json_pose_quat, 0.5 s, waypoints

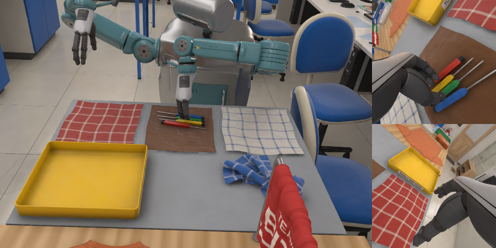R 442 -371 232, 0 0 -100, 100 0 0, 96, tips 15 -12 123, 21 106 124, 4 106 125. L 436 -42 48, -20 14 -97, -98 -3 20, 29, tips 15 -25 124, 21 -69 125, 4 -68 125. Base. Camera 1446 62 685, -82 -8 -56, -13 99 5
{"right": {"position": [0.442, -0.371, 0.232], "rotation": [0.000, -0.707, -0.707, 0.000], "gripper": 0.096, "thumb": [0.015, -0.012, 0.123], "index": [0.021, 0.106, 0.124], "middle": [0.004, 0.106, 0.125]}, "left": {"position": [0.436, -0.042, 0.048], "rotation": [0.020, 0.708, -0.696, -0.121], "gripper": 0.029, "thumb": [0.015, -0.025, 0.124], "index": [0.021, -0.069, 0.125], "middle": [0.004, -0.068, 0.125]}, "base": [0.000, 0.000, 0.000]}

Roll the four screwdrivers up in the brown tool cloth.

{"right": {"rotation": [-0.001, -0.707, -0.707, 0.001]}, "left": {"position": [0.430, -0.005, 0.078], "rotation": [0.041, 0.725, -0.683, -0.080], "gripper": 0.030, "thumb": [0.015, -0.024, 0.124], "index": [0.022, -0.070, 0.125]}, "base": [0.000, 0.001, 0.000]}
